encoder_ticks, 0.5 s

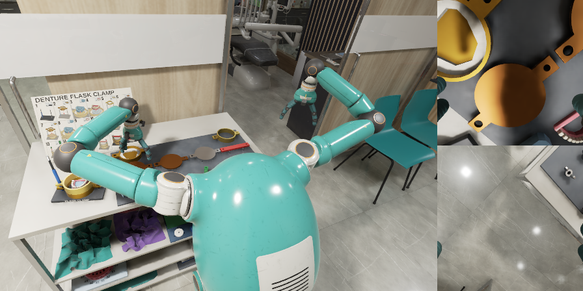R joints 131 118 -70 118 120 -114 -12, 324 -412 262, 0 0 -100, 67 74 0, 126, tips 0 -75 146, 12 74 147, -12 74 147. L joints 100 80 -63 102 -83 95 -89, 512 292 93, 0 1 -100, -71 -70 0, 119, tips 0 69 146, 12 -68 147, -12 -67 147. Torso joints 386. Base. Camera -382 333 810, 71 -36 -61, -39 -92 8
3542,3392,1247,3389,3415,748,1907,126,0,-75,146,12,74,147,-12,74,147,3191,2960,1335,3212,1108,3124,1039,119,0,69,146,12,-68,147,-12,-67,147,386,0,0,2048

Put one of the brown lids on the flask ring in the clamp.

3542,3392,1247,3389,3415,749,1907,126,0,-75,146,12,74,147,-12,74,147,3186,2958,1335,3214,1102,3115,1044,119,0,69,146,12,-68,147,-12,-67,147,386,0,0,2048
